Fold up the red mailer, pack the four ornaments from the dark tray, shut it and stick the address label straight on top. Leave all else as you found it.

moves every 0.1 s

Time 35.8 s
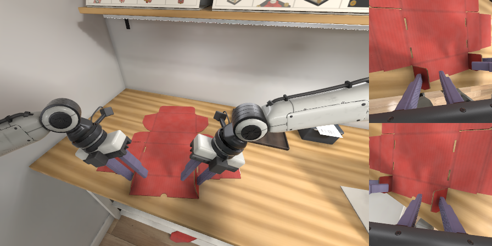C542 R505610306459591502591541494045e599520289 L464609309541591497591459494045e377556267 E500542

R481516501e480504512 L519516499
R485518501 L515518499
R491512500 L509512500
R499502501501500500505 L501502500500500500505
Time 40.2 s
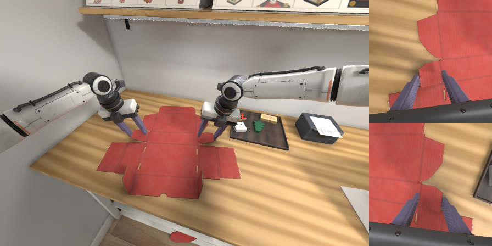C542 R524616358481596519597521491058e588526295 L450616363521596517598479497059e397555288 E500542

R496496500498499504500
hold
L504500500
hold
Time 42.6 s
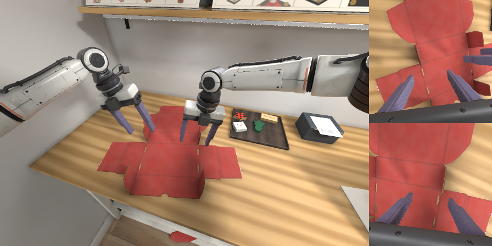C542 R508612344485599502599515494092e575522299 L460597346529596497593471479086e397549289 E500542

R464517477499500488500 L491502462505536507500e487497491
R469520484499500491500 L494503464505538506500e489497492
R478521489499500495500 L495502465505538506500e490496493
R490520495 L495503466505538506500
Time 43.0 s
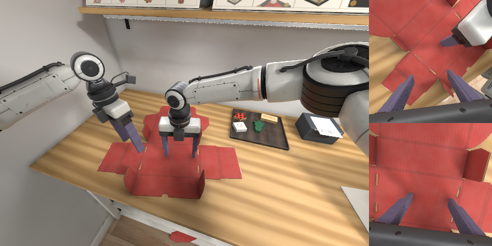C542 R496620336500600500600500493092e556525300 L456598330517598493570483430086e391548285 E500542

R498516499 L495503467505538506500
R501511500500500500500 L495503467505538506500
L495503468505537506500
L495503469505537506500
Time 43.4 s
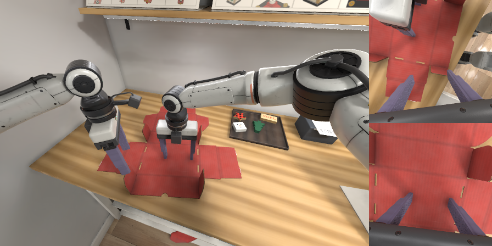C542 R495622336500600500600500493092e555526301 L454599316504600497521496402086e387548282 E500542

L496502475504530504500
L498502488501515502500
hold
L500500502499500500500
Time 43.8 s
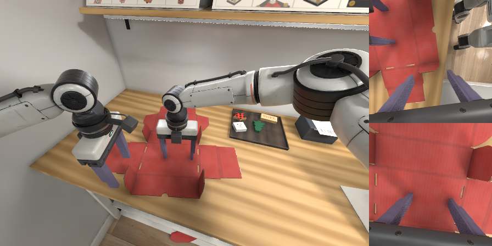C542 R495621336500600500600500493092e555526301 L453600309500600500494500400086e385548280 E500542

L500500502
L502510501500500500492
L507532501
L509541501500500500486
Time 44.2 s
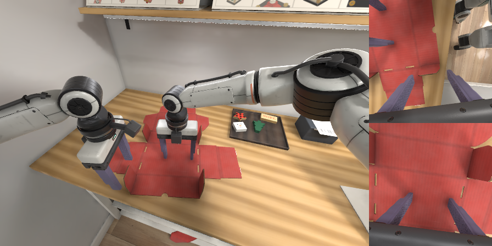C542 R495621336500600500600500493092e555526301 L454606309500600500493500400086e386551280 E500542

L506532501
L503517501500500500477
L501507501
hold
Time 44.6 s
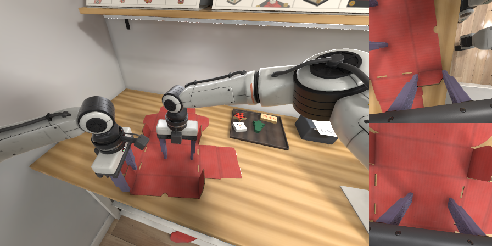C542 R495622336500600500600500494092e555526301 L456614309499600500494500400062e387554280 E500542

hold
L500504500497500499500
L500503502492500500500e506498506
L500501504486500500500
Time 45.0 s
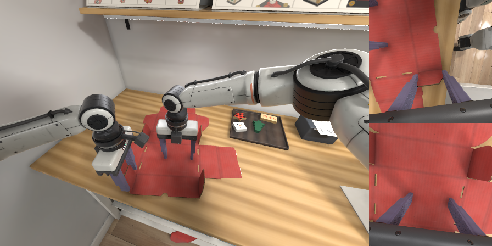C541 R495622336500600501600500494092e555527301 L456613310500600496493496400062e388554281 E500542

L501500505482500501500
L501500505480500501500e520497517
L501500505479500501500e523491519
L501500505479500501500e526487520
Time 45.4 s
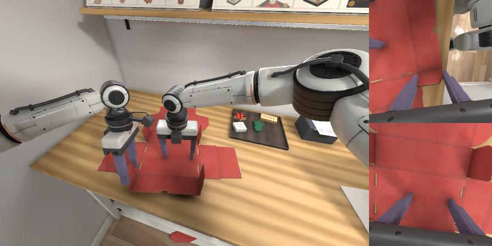C541 R495622336500600500600500494092e555526301 L456612312498596473494473404062e397551289 E500542

L501501506478500501500e531487521
L501501505482500501540e528491517
L501503501490500500540e514495508
L500504499496500500540
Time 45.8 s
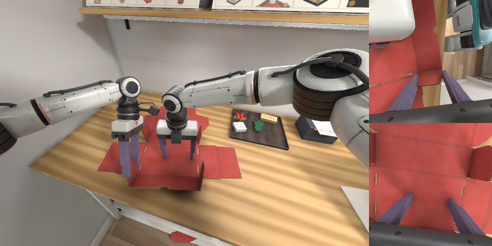C542 R495621336500600500600500494092e555526301 L456610314496586448494448415062e407546295 E500542

L500504498498500500540
L500504498498500500540
L500501501499499500534
hold
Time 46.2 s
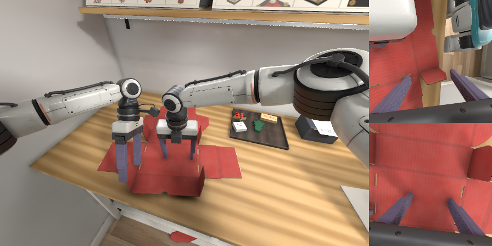C542 R495621336500600500600500493092e555526301 L456611314496585447495447415102e407546295 E500542

hold
L500500501
hold
L499503503506500499516
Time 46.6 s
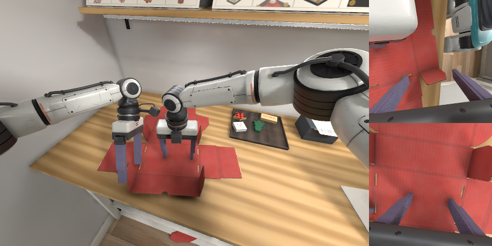C542 R495621336500600500600500493092e555526301 L456611314496585447495447415113e407546295 E500542

L498509508520500499500
L498504514531500498500
L500489520534501498500
L501479521531500498500
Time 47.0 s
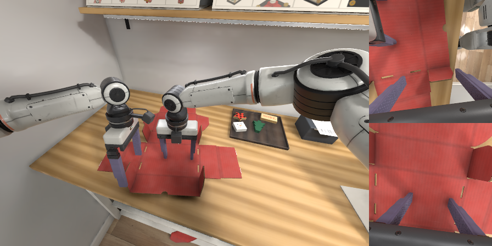C542 R495621336500600500600500493092e555526301 L456611319498599485494485401128e394543288 E500542

L502478518524500498500
L501482518517500498500
L501488520510500499500
L500492522505500500500
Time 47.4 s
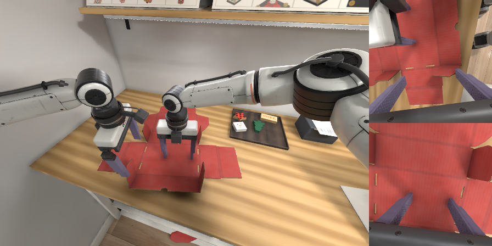C541 R495621336500600500600500493092e555526301 L456602326501599512494512401128e388539284 E500542

L501496524
L501499525
L501502525e509496508
L501505525e508498506
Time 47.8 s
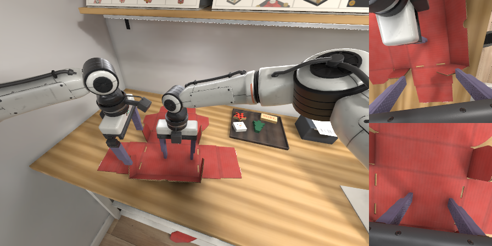C542 R495621336500600500600500493092e555526301 L457600334501599513494513401128e392537287 E500542

L500508524
L500512523
L500516521
L500517516
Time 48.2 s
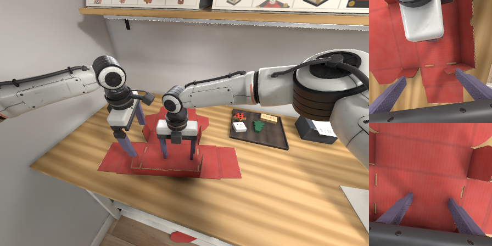C541 R495622336500600500600500493092e555527301 L458602344501599513494513401128e396538290 E500542

hold
L499505501499500500500
L499490497496500501500
L499483506494500501460
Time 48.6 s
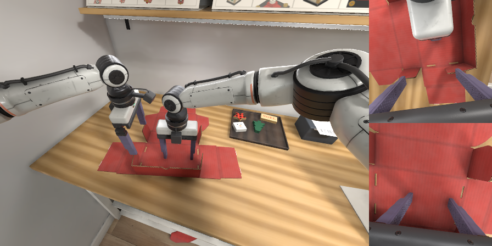C542 R495622336500600500600500493092e555526301 L458601345501599510494510401128e398538291 E500542

L499489524494500500460
L499500539494500500460
L499506544495500500500
L499507538497500501500
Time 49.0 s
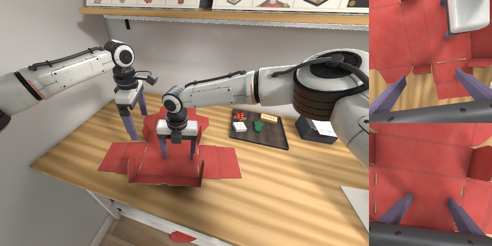C542 R495622336500600500600500493092e555526301 L457599358501600501494501400128e412537298 E500542

L499505521
L500503507501500501468
L499502502501500500500
hold
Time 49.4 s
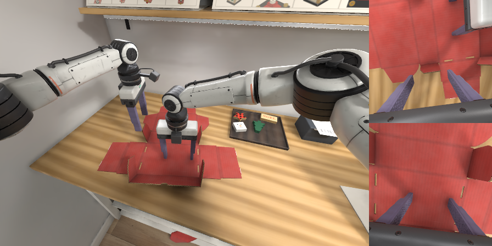C542 R495622336500600500600500493092e555526301 L457600363500600500494500400086e418537300 E500542

hold
hold
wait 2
L500502502
L500503503
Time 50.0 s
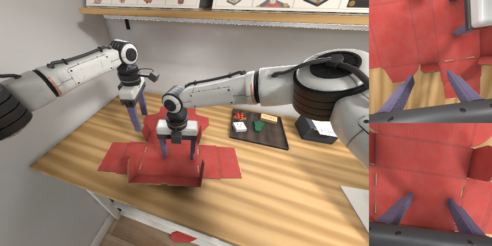C542 R495622336500600500600500493092e555526301 L457600364500600501494501400086e417537300 E500542

hold
hold
hold
L504523501499500500492
L507543501499500500486e506517501
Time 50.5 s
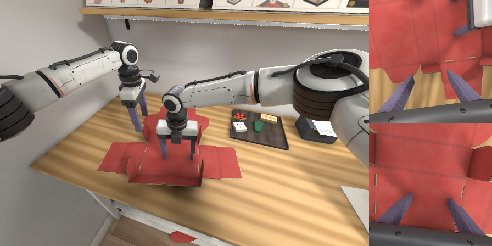C541 R495622336500600500600500493092e555527301 L458603364500600500494500400086e419539300 E500542

L506540501
L503523502501500500464
L501511501
L501508502
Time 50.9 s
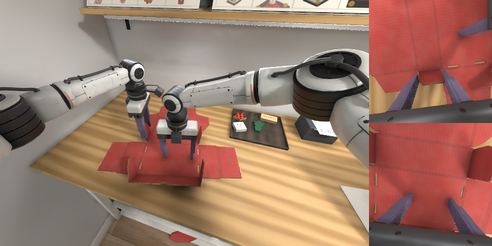C541 R495622336500600501600500493091e555527301 L459613364500600500494500400062e420543301 E500542

hold
hold
L500507501506500499500
L500505499512500499500
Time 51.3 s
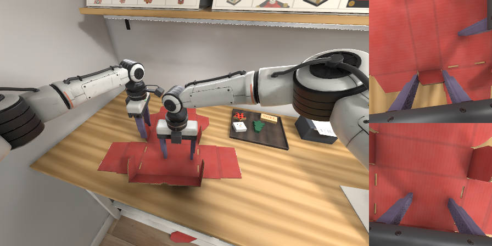C541 R495622336500600501600500493091e555527301 L459613364500600503494503400062e418543300 E500542

L500504498517500499500
L500504498518500498500
R501511500 L500504497520500498500
L499504497521500498500
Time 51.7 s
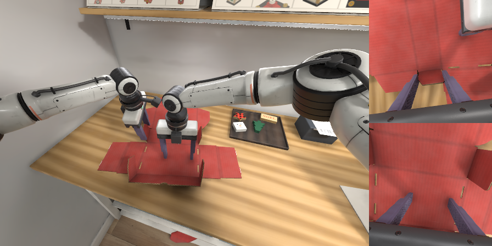C541 R495622336500600501600500493091e555527301 L459611361501596528494528404062e402543294 E500542

L499504497522501498500
L500504497520501498540e475505482
L500505500513501499540
L500506503505501499540
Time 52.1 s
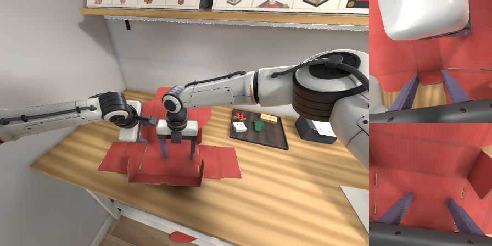C541 R495622336500600501600500493091e555527301 L459610358503586552495552415061e392544287 E500542

L500507505502500500540
L500507505502500500540
L500502502501501500529
hold
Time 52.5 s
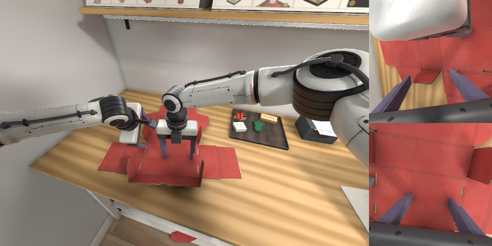C542 R495622336500600500600500493091e555527301 L459612359503585553494553415101e392545286 E500542

L500500501
hold
hold
L499502501498499500516
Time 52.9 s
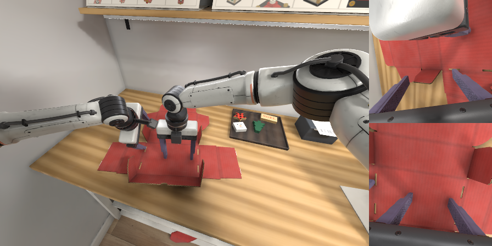C542 R495622336500600500600500493091e555527301 L459611359503585553494553415112e392545286 E500542

L498507497485499501500
L497509492472500502500
L498497486466500502500
L499482480467500501500
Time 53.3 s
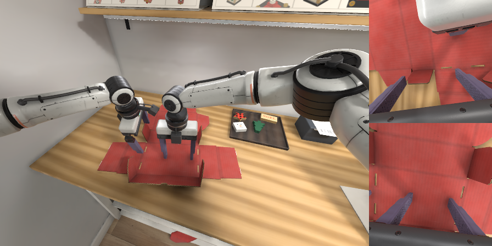C542 R495622336500600500600500493091e555527301 L458613355500598521494521402128e400542292 E500542

L500475478472500501500
L500478478478500501500
L499486477485500501500
L498492477491500501500
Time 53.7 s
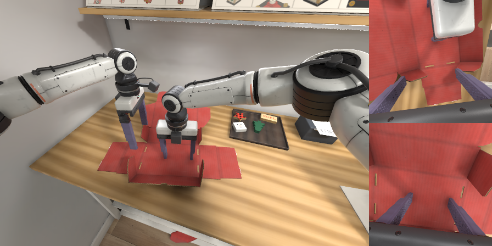C542 R494622336500600500600500493091e555527301 L458602346500599489494489401128e409537297 E500542

L497496476493500501500
L497499476493500501500e492498497
L497505477e489500496
L498509477e487503494
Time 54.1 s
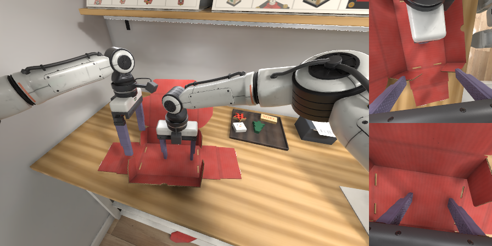C542 R495622336500600500600500493091e555527301 L457600337499599483493483402128e405537295 E500542

L497512477
L497514479498500500500
L497515486503499500500
L498515495506499500492
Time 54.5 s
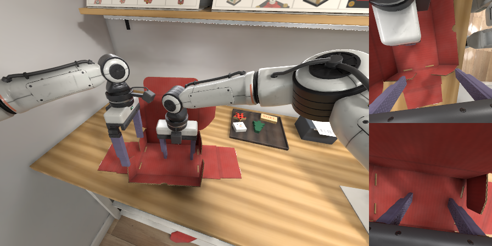C541 R495622336500600500600500493091e555527301 L457601329500599485493485401127e398538291 E500542

L499513502
L499511507497500500475
L499512509494500501500
L499513509495500501471
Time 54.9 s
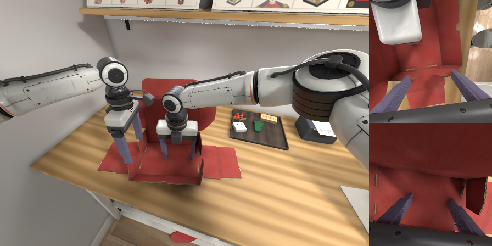C541 R495622336500600501600500493091e555527301 L457603331500599489493489401102e399538292 E500542

L500514510
L500516511502499500483
L499518512507499500500
L499517510510500500489
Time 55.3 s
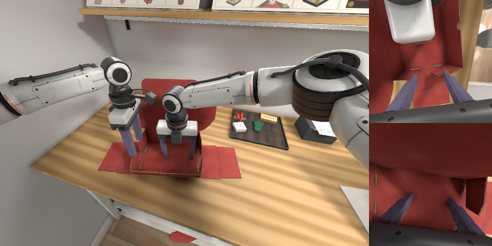C541 R495622336500600501600500493091e554527301 L457604336500600494494494400067e399539292 E500542

L499519507507500500500
R501508500499499500460 L499518503503500500488
R503492500499500501460 L499518501
R507472499500500503460e518478497 L499515502
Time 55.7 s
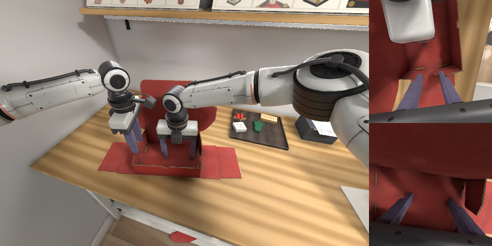C541 R495622336500600500600500493092e556526301 L457606337500600501494501400042e398540291 E500542

R513453498501500511460e544470494 L498515501
R521449495500499517460e567473488
R538461496500499513463e566481484
R552477496499500504500
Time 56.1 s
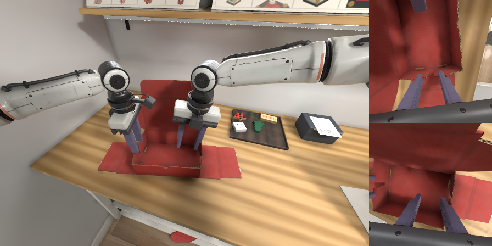C541 R505601334482598502598518494039e579514296 L457606337500600501493501400042e397540291 E500542

R560490496499500495500
R565499497498500491500e533493483
R565505498498499490500e528495484
R563510499499498490500e526499485
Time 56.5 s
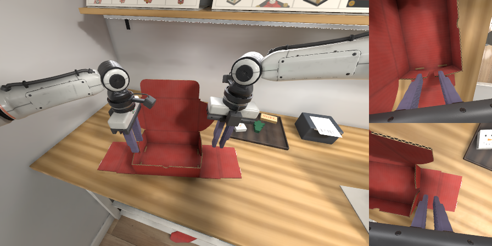C541 R529598332489599501599511494014e596511288 L457605337500600501493501400042e398539291 E500542

R558519499499496492500e525506487
R550529500499494494500e522512490
R542538501499492497500e518516493
R534539501499491498500e518523494
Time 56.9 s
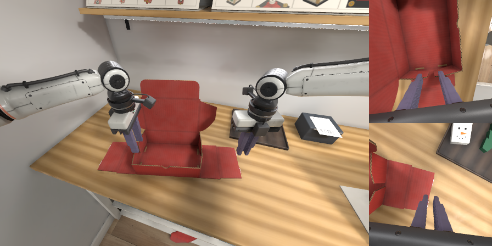C541 R554610330499600500600501503014e606516283 L457606337500600501493501400042e397540291 E500542

R520525501
R507509502
hold
R500501502500500500500
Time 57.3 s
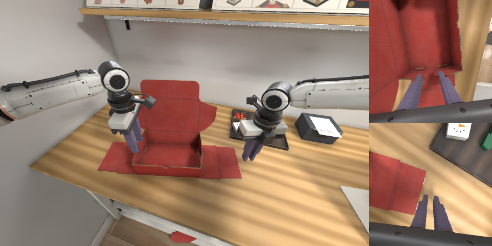C541 R560616330500600500600500507014e609521282 L457606337500600501493501400042e398540291 E500542

hold
R499503502 L499515501498500500497
R496509502
R495516502 L499516501499499500494
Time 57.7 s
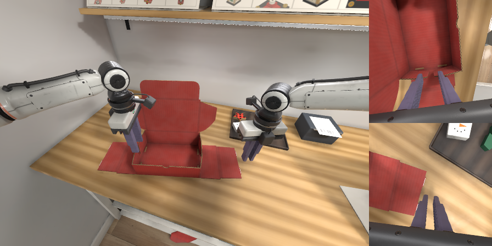C541 R559618330500600500600500507014e609521283 L457606337500600500493501400037e398540291 E500542

R496516501
R497511501 L498514501
R495506502
R494502502 L498515501499500501500
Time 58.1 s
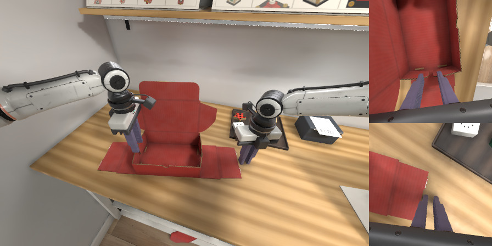C541 R558622330500600500600500507014e607524284 L457606337501600501494501400034e397540291 E500542

R494501502
R496501502501500500500
R496500502506500501500e508501494
R497499502512500502500e517505487
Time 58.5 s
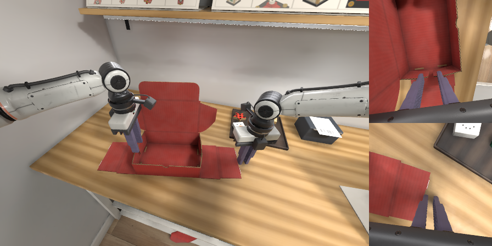C541 R557622331501600504600499507014e608524284 L457606337500600500493500400034e398540291 E500542

R497499502515500502500
R497499502515501502500
R496499501509506501500
R495500499503512501500
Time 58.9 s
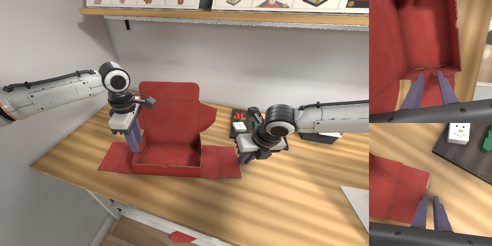C541 R556622331500597523600499502014e613524279 L457606337500600501493501400034e398540291 E500542

R496500498500515502500
R497500498499514504500
R496499500499506510500
R494498501499498516500
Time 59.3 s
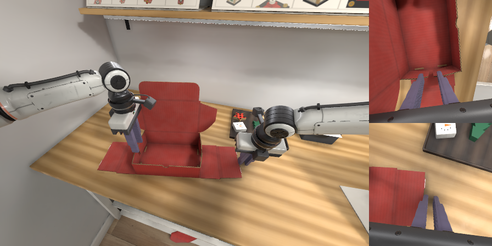C541 R556621329498597523599505485014e615526277 L457606337500600501493501400034e398540291 E500542

R493496502498494519500
R492494503497493520500
R490491504497493520500
R488488504496494519500
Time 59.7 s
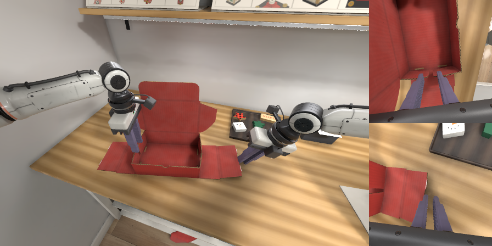C541 R554619330470594518595532493013e624531267 L457606337500600501493501400034e398540291 E500542

R485485504494494517500
R482483504493494514500e496502506
R478481503493496506500
R478480502493499497510
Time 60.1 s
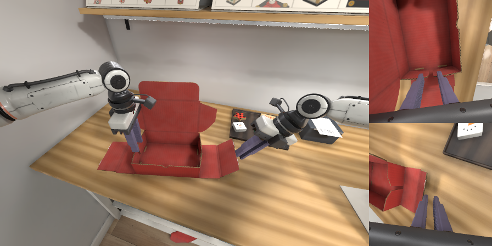C541 R548611330452588507588548496014e623531268 L457606337500600501493501400034e398540291 E500542

R477481502495500490500
R478483503497500484524
R479483503498500482500
R479483503499500481528
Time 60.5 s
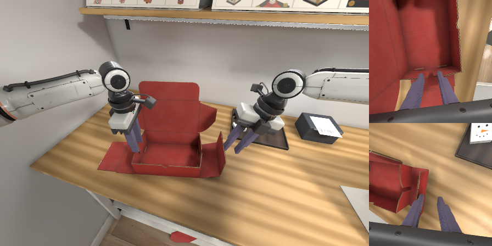C541 R540603331471596502596529493038e612521280 L457606337500600501493501400034e398540291 E500542

R479484503499500481500e454470526
R478486503499500482510
R476489503499500486500
R473492503499500492500
